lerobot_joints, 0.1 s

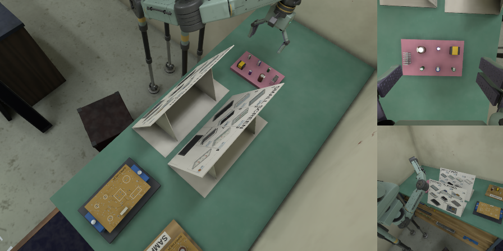R joints -60 118 -87 70 107 -114 -38, 196 553 183, 24 -6 -97, -20 -98 1, 120. Torso joints 597. Base. Camera 945 588 925, -35 -16 -92, -48 88 3
{"j1.pos": -60.0, "j2.pos": 117.6, "j3.pos": -86.9, "j4.pos": 70.3, "j5.pos": 107.0, "j6.pos": -113.8, "j7.pos": -37.7, "grip.pos": 100, "t1.pos": 596.8, "forward.pos": 0.0, "left.pos": 0.0, "turn_left.pos": 0.0}

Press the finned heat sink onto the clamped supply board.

{"j1.pos": -65.4, "j2.pos": 117.5, "j3.pos": -91.8, "j4.pos": 60.1, "j5.pos": 104.5, "j6.pos": -113.1, "j7.pos": -43.0, "grip.pos": 100, "t1.pos": 595.8, "forward.pos": 0.0, "left.pos": 0.0, "turn_left.pos": 0.0}
